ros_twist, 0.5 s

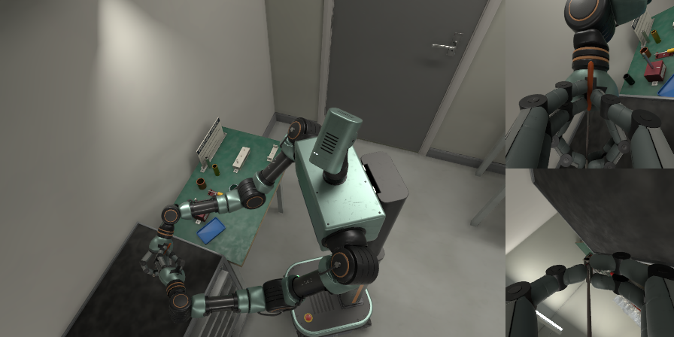R 730 17 313, 48 73 -48, -71 0 -71, 2, tips 0 -11 130, 12 8 131, -12 9 131. L 651 -23 393, 24 -94 -24, -70 0 -72, 0, tips 0 9 145, 12 -9 146, -12 -9 147. Base. Camera 292 513 1533, -1 -58 -81, -98 18 -12

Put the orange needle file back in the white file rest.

right_twist: {linear: {x: 0.000, y: 0.000, z: 0.000}, angular: {x: 0.00, y: 0.00, z: 0.00}}
right_gripper: {position: 0.000}
right_thumb: {thumb_x: 0.000, thumb_y: 0.000, thumb_z: 0.000}
right_index: {index_x: 0.000, index_y: 0.000, index_z: 0.000}
right_middle: {middle_x: 0.000, middle_y: 0.000, middle_z: 0.000}
left_twist: {linear: {x: 0.006, y: -0.002, z: 0.009}, angular: {x: 0.00, y: 0.00, z: 0.00}}
left_gripper: {position: 0.000}
left_thumb: {thumb_x: 0.000, thumb_y: 0.000, thumb_z: 0.000}
left_index: {index_x: 0.000, index_y: 0.000, index_z: 0.000}
left_middle: {middle_x: 0.000, middle_y: 0.000, middle_z: 0.000}
cmd_vel: {linear: {x: 0.000, y: 0.000}, angular: {z: 0.000}}
